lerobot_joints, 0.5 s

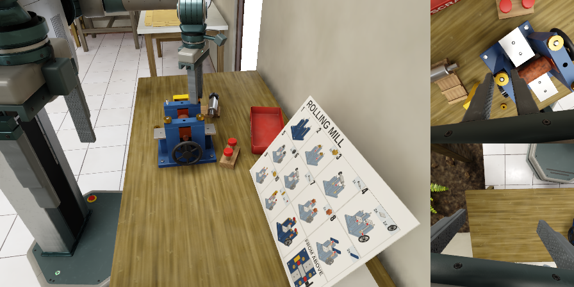R joints 12 108 6 125 -65 94 -145, 368 -477 1139, 0 0 -100, 0 100 0, 128. L joints 89 19 -85 110 91 -94 -107, 518 12 982, 0 0 -100, -30 -95 0, 31. Torso joints 706. Base. Camera 593 -789 1424, -1 79 -62, 100 2 0
{"right_j1.pos": 11.5, "right_j2.pos": 108.4, "right_j3.pos": 6.3, "right_j4.pos": 125.3, "right_j5.pos": -64.8, "right_j6.pos": 93.8, "right_j7.pos": -144.8, "right_grip.pos": 100, "left_j1.pos": 89.0, "left_j2.pos": 19.3, "left_j3.pos": -85.5, "left_j4.pos": 109.7, "left_j5.pos": 90.5, "left_j6.pos": -94.3, "left_j7.pos": -107.0, "left_grip.pos": 24, "t1.pos": 705.8, "forward.pos": 0.0, "left.pos": 0.0, "turn_left.pos": 0.0}

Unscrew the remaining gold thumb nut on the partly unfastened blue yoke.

{"right_j1.pos": 11.5, "right_j2.pos": 108.3, "right_j3.pos": 6.3, "right_j4.pos": 125.4, "right_j5.pos": -64.8, "right_j6.pos": 93.8, "right_j7.pos": -144.7, "right_grip.pos": 100, "left_j1.pos": 89.0, "left_j2.pos": 19.3, "left_j3.pos": -85.4, "left_j4.pos": 109.8, "left_j5.pos": 90.4, "left_j6.pos": -94.3, "left_j7.pos": -157.6, "left_grip.pos": 24, "t1.pos": 706.2, "forward.pos": 0.0, "left.pos": 0.0, "turn_left.pos": 0.0}
